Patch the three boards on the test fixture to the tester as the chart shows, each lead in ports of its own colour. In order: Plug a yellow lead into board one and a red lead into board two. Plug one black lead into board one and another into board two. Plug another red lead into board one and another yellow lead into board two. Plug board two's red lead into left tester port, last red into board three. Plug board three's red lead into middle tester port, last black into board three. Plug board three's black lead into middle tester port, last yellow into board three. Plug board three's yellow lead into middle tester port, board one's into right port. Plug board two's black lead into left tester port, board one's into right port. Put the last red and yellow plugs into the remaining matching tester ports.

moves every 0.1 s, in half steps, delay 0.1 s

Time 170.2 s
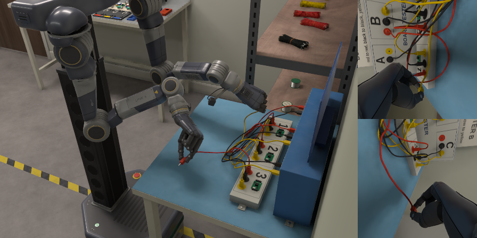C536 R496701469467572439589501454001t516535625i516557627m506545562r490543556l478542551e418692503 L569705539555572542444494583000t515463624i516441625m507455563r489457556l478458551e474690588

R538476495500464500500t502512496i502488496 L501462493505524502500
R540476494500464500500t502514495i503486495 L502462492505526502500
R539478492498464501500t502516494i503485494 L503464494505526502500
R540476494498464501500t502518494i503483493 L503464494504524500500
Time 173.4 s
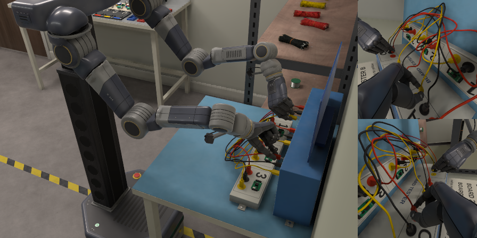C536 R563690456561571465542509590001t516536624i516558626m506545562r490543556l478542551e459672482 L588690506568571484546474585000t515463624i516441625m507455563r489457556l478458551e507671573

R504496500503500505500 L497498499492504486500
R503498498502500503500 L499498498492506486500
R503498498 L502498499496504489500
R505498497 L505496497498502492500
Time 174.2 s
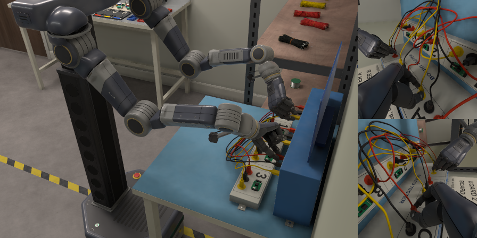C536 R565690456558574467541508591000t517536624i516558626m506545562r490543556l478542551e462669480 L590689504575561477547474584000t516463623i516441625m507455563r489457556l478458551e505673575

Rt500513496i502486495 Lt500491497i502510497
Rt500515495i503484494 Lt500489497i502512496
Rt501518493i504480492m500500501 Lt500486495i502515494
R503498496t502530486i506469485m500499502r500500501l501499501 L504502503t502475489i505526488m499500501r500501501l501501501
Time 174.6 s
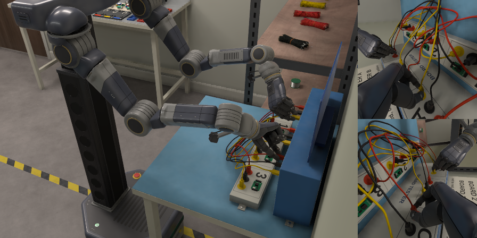C536 R566690456558574466541508591000t517536624i518557626m506545563r490543556l478542551e462669480 L590689504575561477547474584000t516463624i516441625m507455563r489457556l478458551e505673575

R503498494t505542475i508457472 L509504504t504462478i508537477
R505500493i506456471m501500500 L514504504t505461477i509538476
R508500489m500501499 L516502505m500500499r500499500l500500499
R508500486i510455470r500500499 L518500504i509539475r500499499
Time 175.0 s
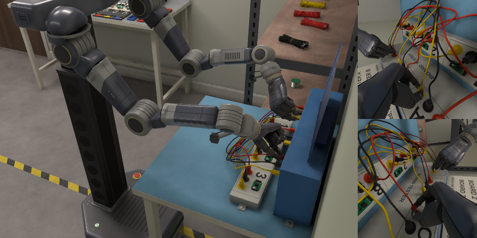C536 R566690455558574467541508591000t515539623i516558626m507545564r490543557l479541552e463668480 L591690504575562477548474584000t515461623i516441625m506455564r490458557l478459552e506673575

R512498484t507538477l500501499 L522498502t506463478
R515498482 L524498498
R520498482t506536479i510452469 L528500496
hold
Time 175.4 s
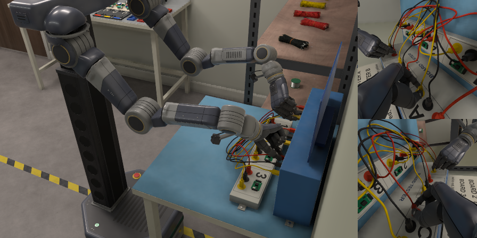C536 R567690454558575468540508591000t516541622i516560627m506545563r490543556l478542551e464666479 L592690504575562476548474584000t515459622i516440625m506455563r490457556l478459551e507671575

R515500485 L524500498
hold
Rt505536478i510452469
Rt504531483i508457476 Lt505470483i507536480
R509500495t501514494i502480493 L509500500t502486494i503517494
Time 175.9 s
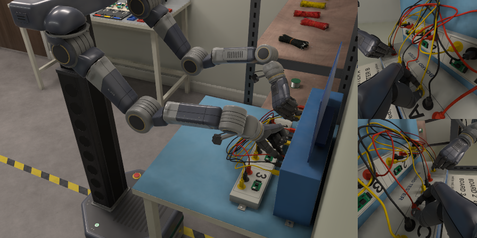C536 R568690453558575468540508591000t516542622i516561627m506545563r490543556l478542551e465665478 L593690504575562476548474584000t515458622i516439625m506455563r490457556l478459551e508670574

R503500505t500499500i500501500 L499502498t500501500i500499500
R502500508t500499500i500503500 L496502497t500502500i499498500
Rt501499499i501504500 Lt500502500i499497500
Rt500498499i500505500
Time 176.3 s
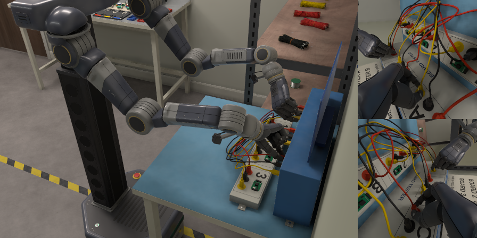C536 R568690454558574467541508591000t516538623i516561627m506545563r490543556l478542551e464666479 L592690504575561477547474584000t515461622i516437625m506455563r490457556l478459551e507671575

Rt499495500i499504499m500498503r500499504l500498503
Rt498493501i499501499m500499504 Li500501500
Rt498493502i499499499m500499507r500498507l501498506 Li500503500
Rt499496502l500500504
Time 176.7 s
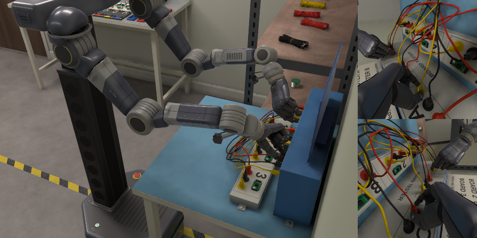C536 R568690454558574466541508591008t515532623i515566626m506544566r490542559l478540553e464667479 L593690504576561477547474584001t515462622i516436625m506455563r490457556l478459551e507672575

Rt500499501i500498500m500500503r500500503l500500502 Lt500500499
Rt500501500m500500502r500500502l500500502 L496498500
R496498500m500500502r500500502 Li500502499
Rm500500502
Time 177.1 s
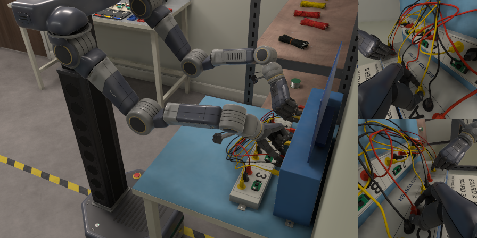C536 R568690454558574466541508591009t515529625i515564626m507544570r490541564l478540557e464667479 L592690504575561477547474584001t515463622i516437625m506455563r490457556l478459551e506672575

Rm500500502r500500502l500500501 Li500501500
Rm500500502 Lt500498499
Lt500497499i500501500
R495494503l501499501 L492494502
R484482509 L477482508t500496499
R471472514503504501500 L465474515498496501500
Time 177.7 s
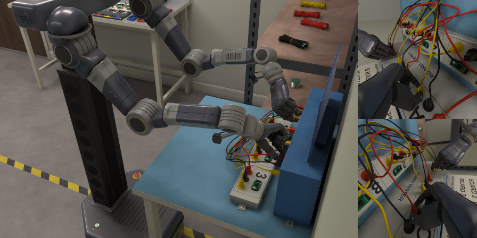C536 R568690454558574466541508591008t515530624i515564626m507544574r490541566l478540559e464667479 L592690504575561477547474584001t515462621i516438625m506455563r490457556l478459551e506672575

R459470513505512502500 L462476526495486507500t500498500m500500501
R452478508511520503500 L463482532493478513500t500507502i500499500m500500504r500501502l501502503
R454488500514526504500 L470490533492472514500t500509503m500501504r500502506l501502505
R459496496514528504500 L479494532490470515500t500509503m500501508r500501504
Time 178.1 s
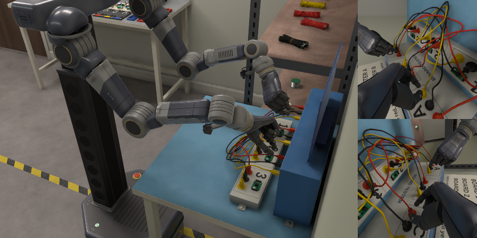C536 R558684456554577465551504586008t515530624i515564626m507544574r490541566l479539560e458673483 L583685510574565483538480590001t515463622i516438625m506456565r490458557l478460552e500678578

R460498495515528503500 L481496531489470517500m500500505r500503504
R459496496515530503500 L481496531489470517500i499500500m500500503r500502504l500500502
R459496496515530506500 L480496534490470515500m500500502
R459496496515528506500 L478496535490470515500m500501503l500500502
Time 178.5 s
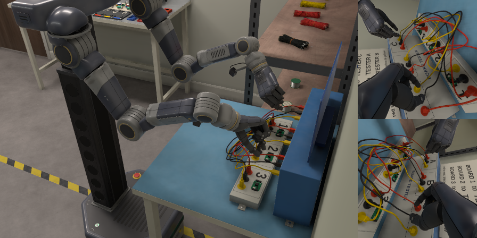C536 R550684455545581463567497574008t515530624i515564626m507544574r490541566l479539560e454677485 L580685516569572493521490597008t514469624i516437625m506456570r490461563l478461556e496680579

R460496495515528503500e486514519 L479496532491470517500m500500502r500499501
R459498493515530503500 L481496531491472517500m500500502r500499501l501500502
R459498493514530504500 L482496533490470515500m500499502r500499501
R458498494514528504500 L482496533490470515500
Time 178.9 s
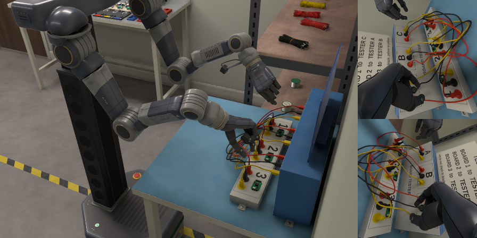C536 R540684453533588464583491555008t515530624i515564626m507544574r490541566l479539560e449681490 L575685524559581502496500600008t514470624i515437625m507457573r490460565l479461559e490684580

R458496494515528503500 L480496534491470517500r500500501l500500501
R458496494515530503500 L480496534489470517500
R459498493514530504500 L480496534488470516500
R460498495515528506500 L481496536490470515500
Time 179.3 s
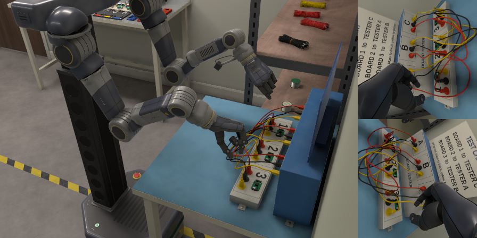C536 R532684452524592468592488536008t515530624i515564626m507544574r490541566l479539560e446683492 L571684531548587507476505597008t514470624i515437625m507456574r490460566l479461560e488685581

R459498496516528505500 L481496536491472517500
R458496494515530503500 L482498533491472517500
R458496491514530504500 L482498533491470517500
R459498493514528504500 L480496534491470517500
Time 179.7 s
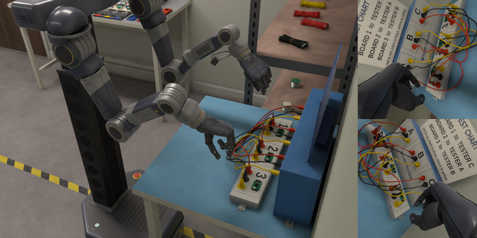C536 R523684451515596474598488514008t515530624i515564626m507544574r490541566l479539560e443685493 L566684539536593509454509589008t514470624i515437625m507456574r490460566l479461560e485686582

R458498494514528504500 L481496536490470515500
R458498494515530503500 L481498536490470515500
R458498494516530505500 L481496536491470517500
R458498491515528506500 L481496536491470517500
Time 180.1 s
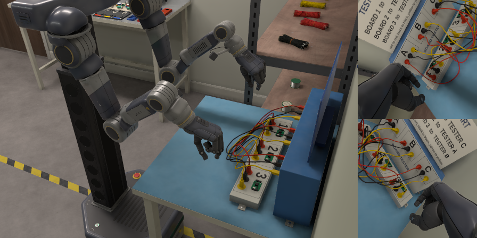C536 R514683450508598483599490490008t515530624i515564626m507544574r490541566l479539560e440686495 L562684546522597509434508575008t514470624i515437625m507456574r490460566l479461560e483687583

R458498491514528504500 L481498536491470517500
R458498491514528504500 L483498535490472515500
R462498494514526504500 L483498532490474515500
R468498495511522503500 L484498529492478514500
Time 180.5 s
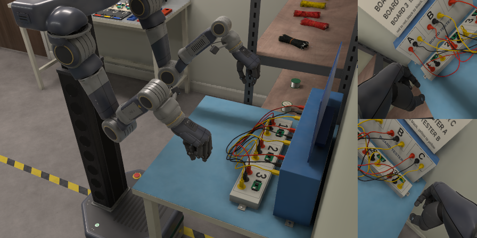C536 R505683448502600493595496468008t515530624i515564626m507544574r490541566l479539560e439687495 L558683554509600504418504558008t514470624i515437625m507456574r490460566l479461560e482687583

R475498496508516502500 L488498523494482510500
R482498496505512502500 L493498516497488506500
R490498499503506501500 L495498507499494503500
hold
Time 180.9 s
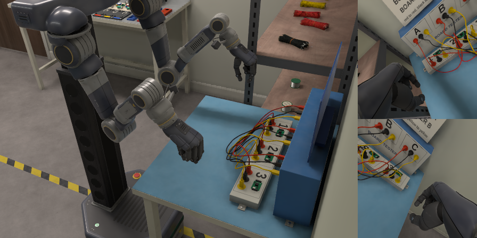C536 R499683447500600500590500455008t515530624i515564626m507544574r490541566l479539560e439687495 L555683558500600500411500546008t514470624i515437625m507456574r490460566l479461560e481687583

hold
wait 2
R501498502
L501500502
hold
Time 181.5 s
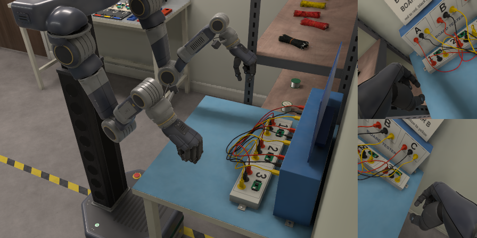C536 R499683447500600500589500455008t515530624i515564626m507544574r490541566l479539560e439687495 L555683559500600500411500545008t514470624i515437625m507456574r490460566l479461560e481687583

hold
L498498501
hold
hold
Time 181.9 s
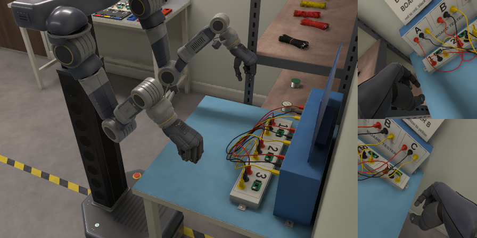C536 R499683447500600500589500455008t515530624i515564626m507544574r490541566l479539560e439687495 L555683559500600500411500545008t514470624i515437625m507456574r490460566l479461560e481687583

hold
hold
hold
hold
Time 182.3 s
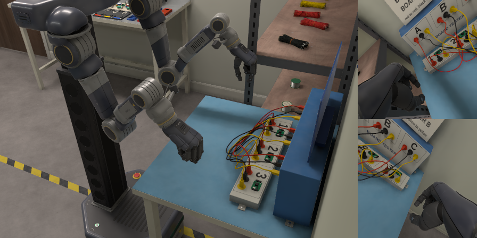C536 R499683447500600500589500455008t515530624i515564626m507544574r490541566l479539560e439687495 L555683559500600500411500545008t514470624i515437625m507456574r490460566l479461560e481687583

done
